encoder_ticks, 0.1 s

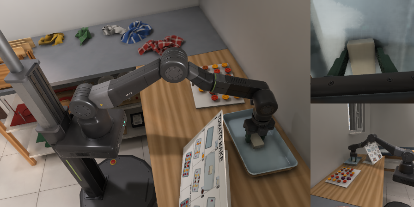R joints -2 74 33 0 74 -103, 794 -37 24, 0 0 -100, 96 26 0, 56. Torso joints 531. Base. Camera 540 -705 938, -17 69 -71, 99 11 -13
2022,2888,2420,2047,2885,876,56,531,0,0,2048

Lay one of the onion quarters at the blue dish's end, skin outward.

2022,2874,2420,2047,2898,877,56,531,0,0,2048
